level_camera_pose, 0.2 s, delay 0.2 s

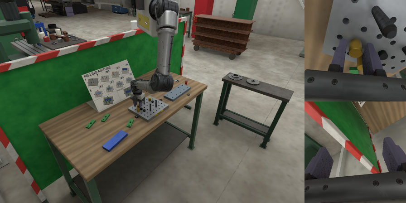R -508 187 1238, 0 100 0, 38 0 -93, 94. L -112 803 1124, -1 100 -1, 89 0 -46, 32. Base. Camera 1739, 0 57 82, 100 1 0
R373547560500600500538500407094 L472701531499600499589500454032 B500500500

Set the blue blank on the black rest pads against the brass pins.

L472699531499600499589500454030
